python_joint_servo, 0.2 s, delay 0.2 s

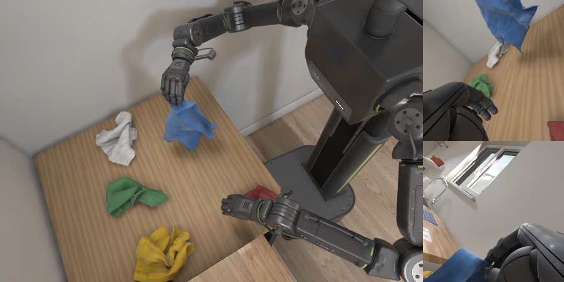R joints 30 53 -19 118 91 -42 -22, 516 -145 1149, 38 54 -75, 44 61 66, 0, tips 14 37 102, 19 49 106, 5 48 105, -11 43 103, -24 44 92. L joints 30 56 -47 118 57 -47 2, 468 145 942, 12 -13 -99, -66 73 -17, 50, tips 13 -8 105, 18 -71 105, 4 -71 105, -11 -71 102, -23 -73 92. Torso joints 791. Base. Camera 567 368 1802, -11 -48 -87, -92 38 -9
right.servo_j([0.515, 0.921, -0.338, 2.058, 1.586, -0.725, -0.381])
right.gripper.move(0.000)
right.move_thumb(0.014, 0.037, 0.102)
right.move_index(0.019, 0.049, 0.106)
right.move_middle(0.005, 0.048, 0.105)
right.move_ring(-0.011, 0.043, 0.103)
right.move_little(-0.024, 0.044, 0.092)
left.servo_j([0.521, 0.972, -0.825, 2.066, 1.001, -0.817, 0.027])
left.gripper.move(0.050)
left.move_thumb(0.013, -0.008, 0.105)
left.move_index(0.018, -0.071, 0.105)
left.move_middle(0.004, -0.071, 0.105)
left.move_ring(-0.011, -0.071, 0.102)
left.move_little(-0.023, -0.073, 0.092)
torso.move(0.791)
base.move(0.000, 0.000, 0.000)

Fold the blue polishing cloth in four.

right.servo_j([0.552, 0.880, -0.344, 2.085, 1.592, -0.719, -0.372])
right.move_thumb(0.018, 0.066, 0.084)
right.move_index(0.017, 0.028, 0.096)
right.move_middle(0.004, 0.039, 0.100)
right.move_ring(-0.011, 0.043, 0.102)
right.move_little(-0.023, 0.044, 0.092)
left.move_index(0.017, -0.070, 0.105)
left.move_middle(0.004, -0.070, 0.105)
left.move_little(-0.023, -0.072, 0.092)
